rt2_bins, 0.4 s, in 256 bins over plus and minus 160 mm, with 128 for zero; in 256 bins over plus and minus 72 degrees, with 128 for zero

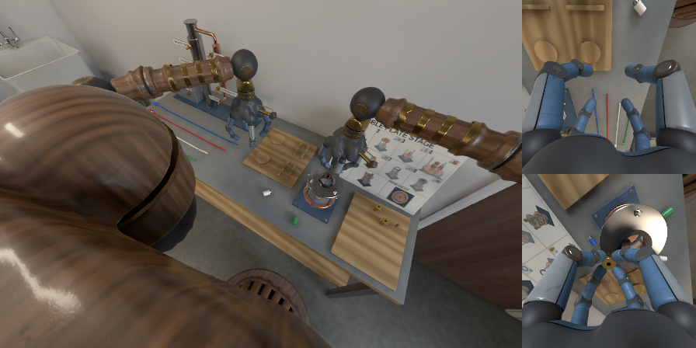R 616 94 1023, 1 0 -100, -33 94 0, 22, tips 0 -21 178, 21 0 177, 0 21 177, -21 1 177. L 534 449 1048, 0 0 -100, -64 -76 0, 84, tips 0 52 179, 52 0 179, 0 -52 179, -52 0 179. Camera 95 48 1615, 45 35 -82, 61 -79 0

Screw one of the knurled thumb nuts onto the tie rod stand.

0 128 128 127 128 128 54 245 128 128 128 128 128 128 128 128 128 127 127 128 128 128 128 128 128 128 145 128 128 128 128 128 128 128 128 128 128 128 128
